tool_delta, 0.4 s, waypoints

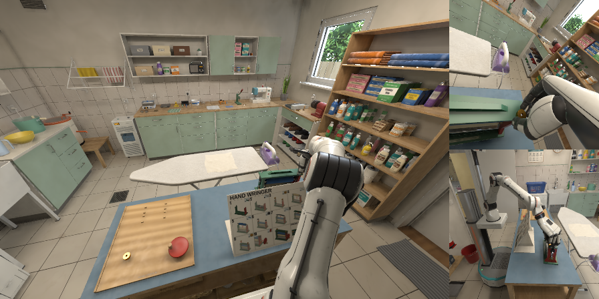R 481 614 735, 0 100 -1, 39 0 92, 21, tips 30 45 176, 25 92 178, 2 82 178, -14 60 88, -31 58 79. Base. Camera 816, 0 53 85, 100 0 0

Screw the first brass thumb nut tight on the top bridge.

R501500499500500499508t482496500i517494500m512513500r500500499l500500500 B500500500
